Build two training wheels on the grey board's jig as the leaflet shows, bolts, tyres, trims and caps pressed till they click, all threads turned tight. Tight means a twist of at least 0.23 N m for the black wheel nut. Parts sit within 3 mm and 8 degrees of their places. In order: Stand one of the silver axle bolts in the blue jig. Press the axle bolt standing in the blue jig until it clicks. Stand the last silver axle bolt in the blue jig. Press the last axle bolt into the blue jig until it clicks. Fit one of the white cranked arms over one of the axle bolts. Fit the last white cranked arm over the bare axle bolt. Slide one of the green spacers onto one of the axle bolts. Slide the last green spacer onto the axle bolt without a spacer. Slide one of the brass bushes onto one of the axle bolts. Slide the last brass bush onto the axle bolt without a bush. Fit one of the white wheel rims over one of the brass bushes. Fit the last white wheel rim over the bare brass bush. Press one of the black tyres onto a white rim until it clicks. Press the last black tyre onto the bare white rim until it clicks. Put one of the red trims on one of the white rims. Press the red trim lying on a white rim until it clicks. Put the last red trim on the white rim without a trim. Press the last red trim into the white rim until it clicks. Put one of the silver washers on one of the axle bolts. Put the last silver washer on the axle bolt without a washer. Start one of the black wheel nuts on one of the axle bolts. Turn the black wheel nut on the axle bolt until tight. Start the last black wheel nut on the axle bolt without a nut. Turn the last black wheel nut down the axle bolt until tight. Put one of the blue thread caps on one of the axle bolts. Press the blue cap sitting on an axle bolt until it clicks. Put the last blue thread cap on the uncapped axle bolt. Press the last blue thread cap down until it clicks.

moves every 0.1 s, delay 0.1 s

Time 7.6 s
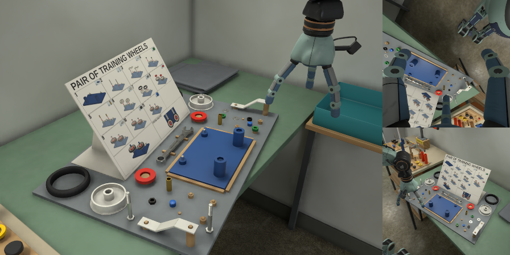C532 R564591424500600500458500409142t500418647i571541647m429541647e593498349

hold
B501499500
B503496500
B506491500
B509486500
B511481500
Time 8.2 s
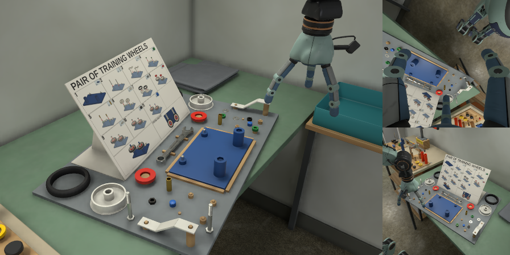C532 R564590426500600500458500409142t500418647i571541647m429541647e593498351

B514478500
B516474500
B519471500
B520469500
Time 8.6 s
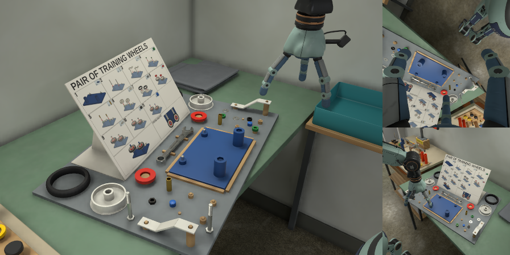C532 R562590437500600500458500409142t500418647i571541647m429541647e592498362

B522466500
B523464500
B524463499
B523463499
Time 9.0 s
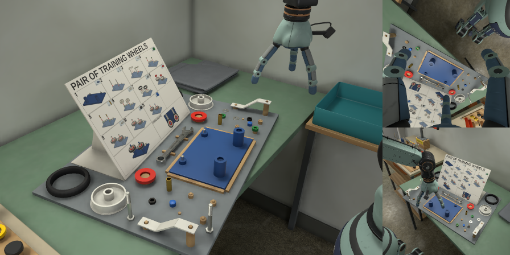C532 R560590454500600500458500409142t500418647i571541647m429541647e589498379

B524462500
B524463500
B523464500
B522465500
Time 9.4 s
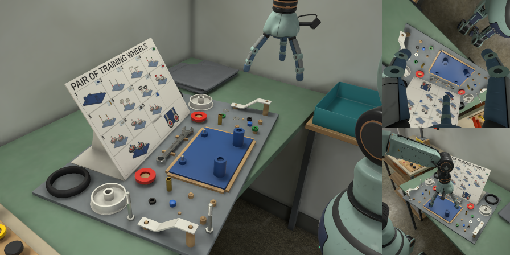C532 R558591474500600500458500409142t500418647i571541647m429541647e587498398

B520468500
B519471500
B517473500
B515477500
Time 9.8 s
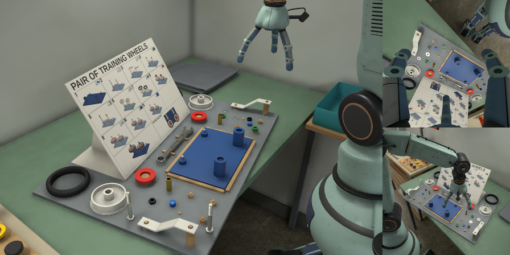C532 R555591491500600500458500409142t500418647i571541647m429541647e585498415

B512481500
B509485500
B507489500
B504494500
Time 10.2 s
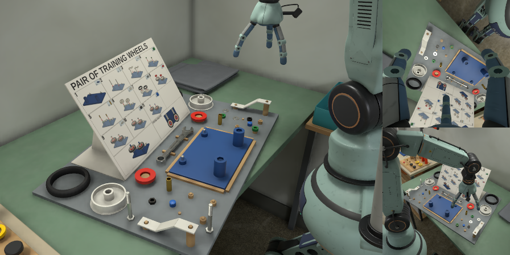C532 R554591501500600500458500409142t500418647i571541647m429541647e584498425

hold
hold
hold
hold
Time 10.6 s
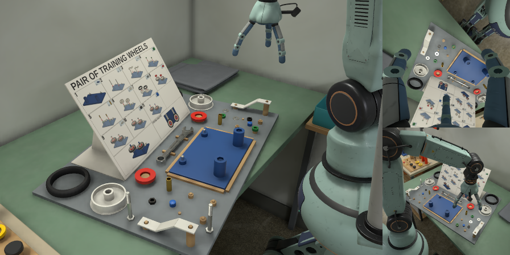C532 R554591502500600500458500409142t500418647i571541647m429541647e583498427

hold
R497499496t500509500i492495500m508495500
R492498490500501500500t500512500i490494500m510494500
R485501483t500511500i491495500m509495500
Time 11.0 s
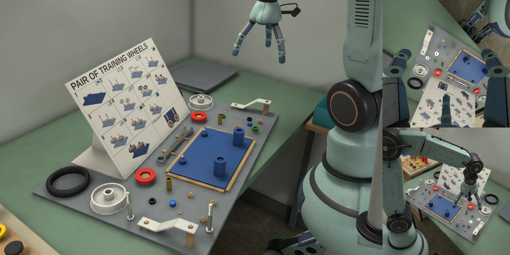C532 R553590502500600500458500409142t500421647i569540647m431540647e584498426

R480506477500501500500t500508499i491495499m509495499
R477508474500502500500t500506500i491495500m509495500
R477508473t500505500i491495500m509495500
R476508473500502501500t500506500i490494500m510494500
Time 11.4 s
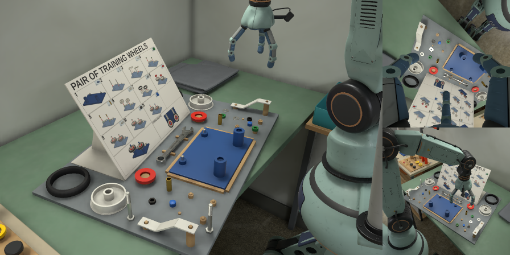C532 R546592493501600500456500410114t500434647i555532647m445532647e586497423

R477508473499502501500t500507500i490494500m510494500
R478508474499502500500t500508500i490494500m510494500
R477508474500502500500t500508500i490494500m510494500
R476508473500502501500t500508500i490494500m510494500
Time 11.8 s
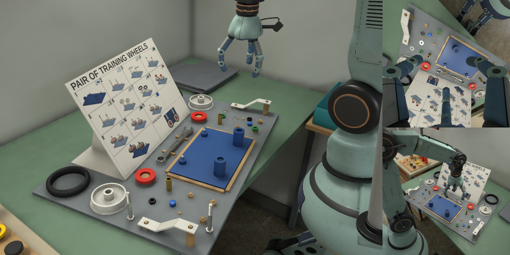C532 R536596481501600500453500412090t500442647i544525647m456525647e588497422

R477508473499502501500t500508500i489494500m511494500
R477508474t500508500i489494500m511494500
R477508474499502501500t500511500i489494500m511494500
R477508473t500512500i489494500m511494500
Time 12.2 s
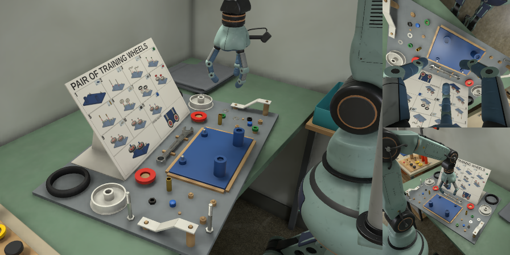C532 R526599470501600500451500413065t500452647i532518647m468518647e588497424

R477508473500502500500t500512500i489494500m511494500
R477508474500502500500t500512500i495497500m505497500
R477508474499502501500t500513500i495497500m505497500
R477508474499502501500t500513500i496498500m504498500
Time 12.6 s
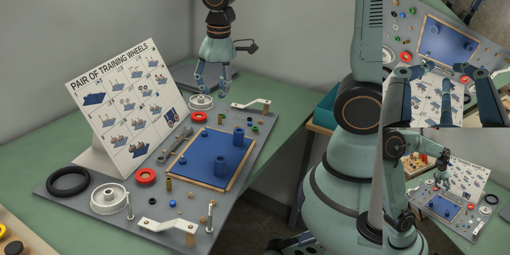C532 R516603458501600501448501414037t500467647i520512647m480512647e584498427

R477508473t500502499i496498498m504498498
R477508474499502500500t500505498i491494496m509494496
R477508473t500503499i497498499m503498499
R477508474500502501500t500508498i493496497m507496497
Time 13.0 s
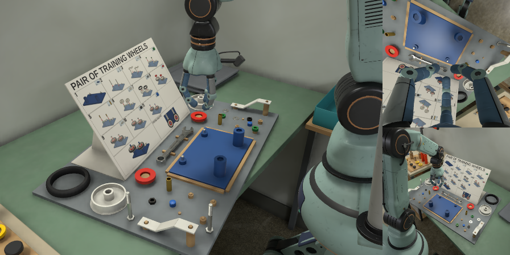C532 R506606446501600500446500416022t500477646i514508645m486508645e578499429

R477508474500502501500t500511496i490494494m510494494
R477508473t500500501i504503502m496503502
R478508473499502500500t500497503
R477508474
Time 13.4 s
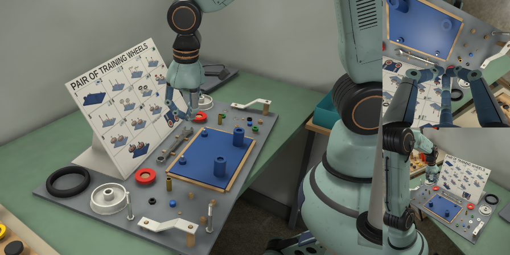C532 R496610435500600500444501417005t500486643i508504642m492504642e569501429

R477508474500502501500
R478508474500502501500
R477508473499502500500i501500500m499500500
R477508473499502500500
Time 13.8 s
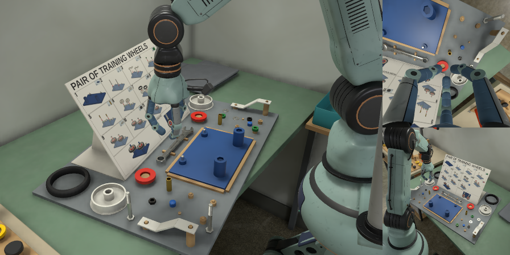C532 R486613423500600501441501419021t500482647i515509647m485509647e559505427

R477508474
R477508474500502501500
R477508473
R477508474499502501500
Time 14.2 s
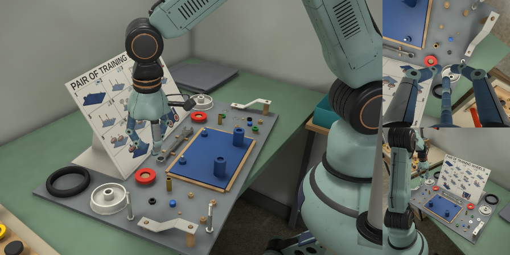C532 R476617411500600500439501421021t500482647i516509646m484509646e549510423

R478509475499502500500
R479509475500502500500
R480509477
R487511485
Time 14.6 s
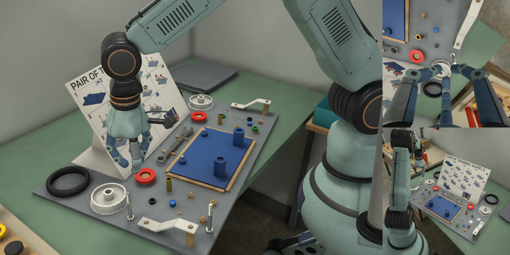C532 R466620400501600500437501423021t500482647i516509646m484509646e540516418

R494511493
R498507498499501501500
hold
R500500500500500500500
